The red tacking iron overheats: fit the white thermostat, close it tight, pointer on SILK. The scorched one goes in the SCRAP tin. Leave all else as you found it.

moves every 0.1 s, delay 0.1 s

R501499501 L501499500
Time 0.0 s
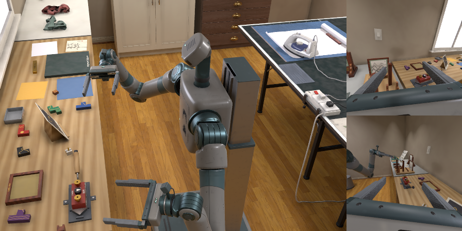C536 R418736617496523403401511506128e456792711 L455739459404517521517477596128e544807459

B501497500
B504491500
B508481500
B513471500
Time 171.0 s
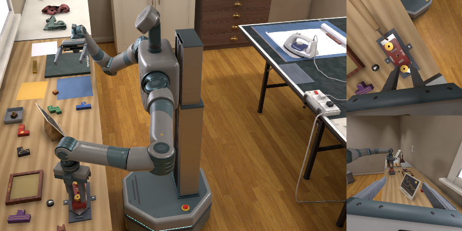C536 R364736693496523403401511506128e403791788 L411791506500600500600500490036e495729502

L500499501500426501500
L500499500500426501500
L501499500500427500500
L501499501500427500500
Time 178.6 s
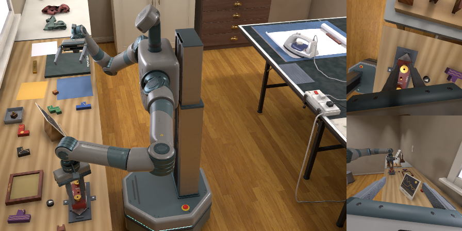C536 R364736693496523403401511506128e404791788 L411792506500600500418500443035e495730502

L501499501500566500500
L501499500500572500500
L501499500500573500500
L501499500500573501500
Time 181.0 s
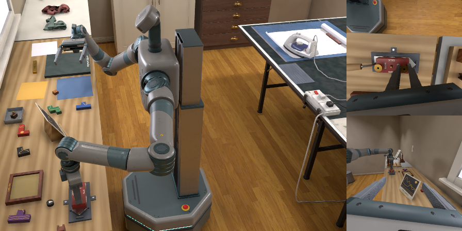C536 R364736693496523403401511506128e403791787 L411792507500600500531500405024e495730502

hold
hold
hold
hold
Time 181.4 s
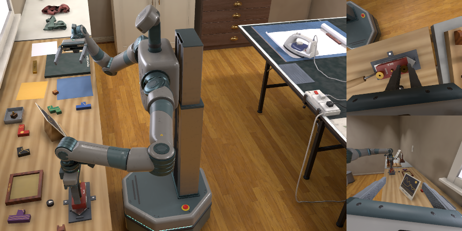C536 R364736693496523403401511506128e403791787 L411792507500600500510500400024e495730502

L501499500500476500511
L501499500500453500500
L501499500500435500500
L500499501500430500500
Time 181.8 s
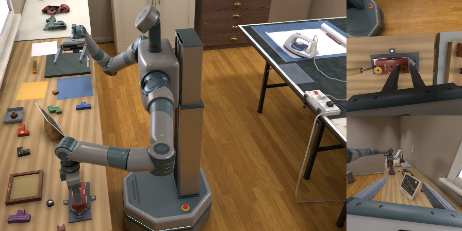C536 R364736693496523403401511506128e403791787 L411792506500600500540500408035e495730502

L500498501500428500500
L500498501500428500500
L501498501500427500500
L501499501500427500500
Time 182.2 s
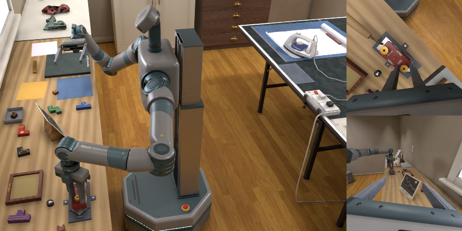C536 R364736693496523403401511506128e403791787 L411792506500600500595500468035e495730502

L501499501500427500500
L501499501500427500500
L501499501500427500500
Re499500500 L501499501500428500500e499497500
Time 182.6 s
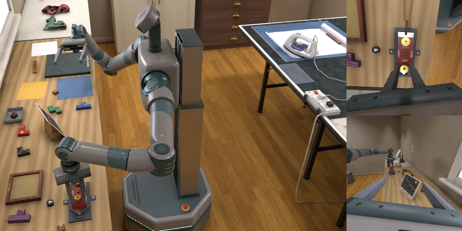C536 R364736693496523403401511506128e403791787 L411792506500600501586500551035e495731502

L500499501500428500500
L500498501500426500500
L501498501500425500500
L501499500500427500500
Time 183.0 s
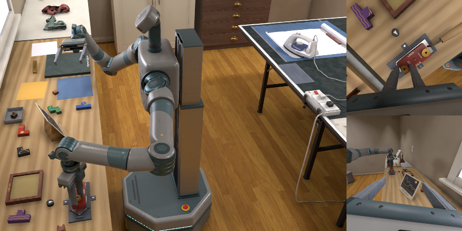C536 R364736693496523403401511506128e403791788 L410792507500600501519500598035e496730502

L501499500499427500500
L501499501499427500500
L501499501500427500500
L501499501500427500500
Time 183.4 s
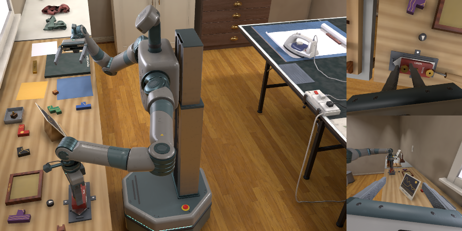C536 R364736693496523403401511506128e403791788 L411792506500600500439500579035e496730502

L501499500500427500500
L501499501500428500500
L500499501500428500500
L501499501500428500500
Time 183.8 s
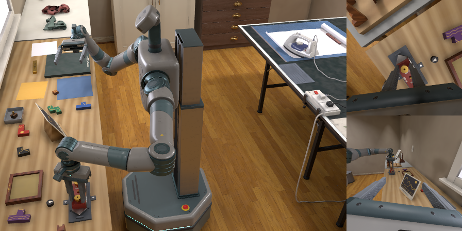C536 R364736693496523403401511506128e403791788 L411792506500600500400500507035e496730502

L501499501500427500500
L501499501500427500500
L501498501500428500500
L501498501500444500500
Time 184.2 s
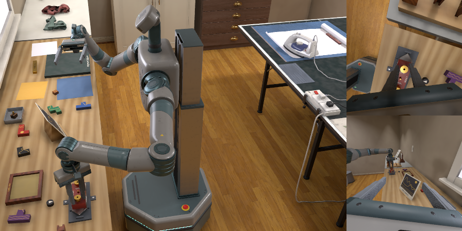C536 R364736693496523403401511506128e403791788 L411792506500600500429500430035e496730502

L501499501500467500500
hold
hold
hold
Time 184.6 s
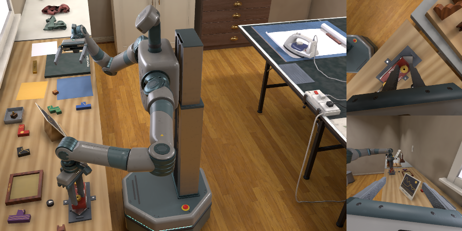C536 R364736693496523403401511506128e403791788 L411792507500600500461500408035e496730502

hold
L500499500500523500480
L500499500500547500500
L500498501500564500500
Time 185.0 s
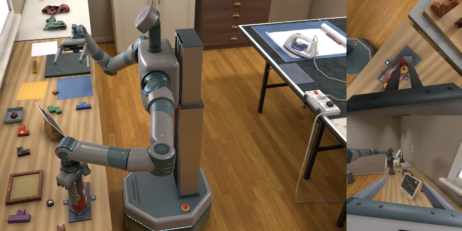C536 R364736693496523403401511506128e403791788 L411792507500600500450500413025e496730502

L501498500499570500500
L501498500499572500500e499498499
L501498500500572500500
L501498501500572500500
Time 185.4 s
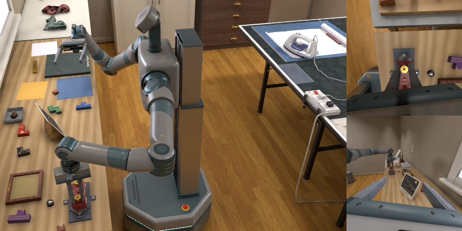C536 R364736693496523403401511506128e403791788 L411792506500600500403500476025e495730502

L501499501500572500500
L501498501500573500500
L501498501500573500500
L501498501500573500500
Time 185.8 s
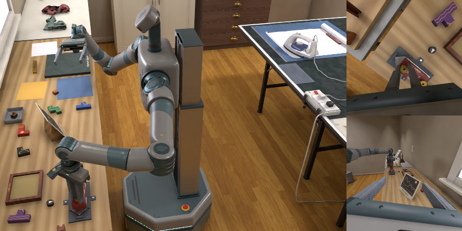C536 R364736693496523403401511506128e404791788 L410792506500600500418500557025e495730502

L501498501500572500500
L501498500500572500500
L501499500500572500500
L501498500500572500500
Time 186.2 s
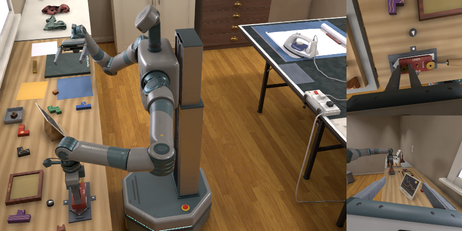C536 R364736693496523403401511506128e404791788 L410792507500600500488500599025e495730502

L501498500500572500500
L501498500500572500500
L502498500500572500500
L501498500500573500500
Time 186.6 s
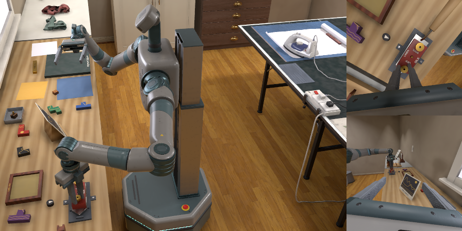C536 R364736693496523403401511506128e404791788 L410792507500600500566500575025e495730502

L501498500500573500500
Re498500499 L501498500500572500500e498498500
L501498499500572500500
L501498499500573500500
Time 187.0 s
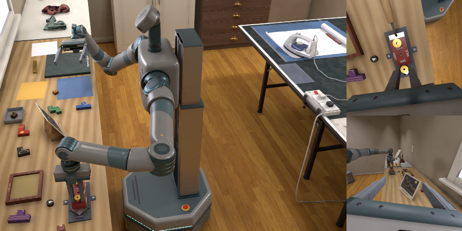C536 R364736693496523403401511506128e404791788 L411792507500600500600500502025e496730502

L501498499500571500500
L501499501500498500500
hold
L501499501500466500500
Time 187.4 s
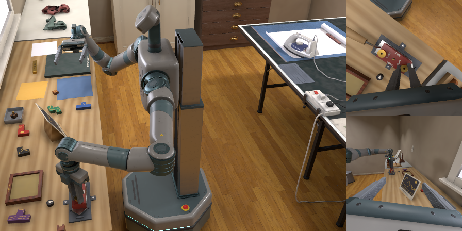C536 R364736693496523403401511506128e403791788 L411792506500600500587500451023e495730502

L500499501500481500492
hold
hold
L500499501500505500500
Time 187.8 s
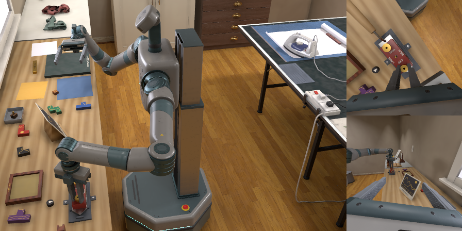C536 R364736693496523403401511506128e403791788 L411792506500600500596500473023e496730502

L500499501500512500500
L501499501500517500500
L501499501500519500500
L501499501500516500500
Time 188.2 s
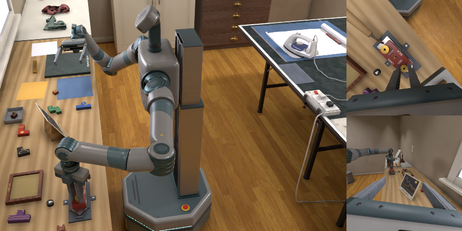C536 R364736693496523403401511506128e403791788 L410792506500600501592500460023e495730502

hold
hold
hold
hold
